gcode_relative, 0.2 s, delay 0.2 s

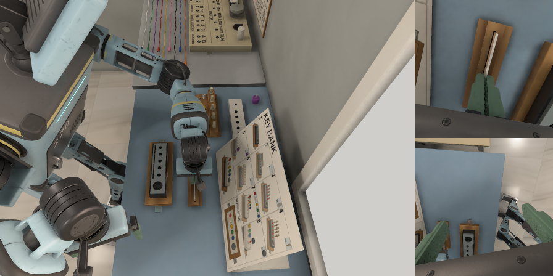R 394 -331 304, 0 -1 -100, -87 -50 0, 110. L 508 -33 43, -1 0 -100, -97 -24 1, 2. Base. Camera 609 -436 920, -9 55 -83, 98 19 2

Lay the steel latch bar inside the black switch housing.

T2 G91 G1 X-32.0 Y8.9 Z14.3 A0.0 B0.0 C0.3 S0.0
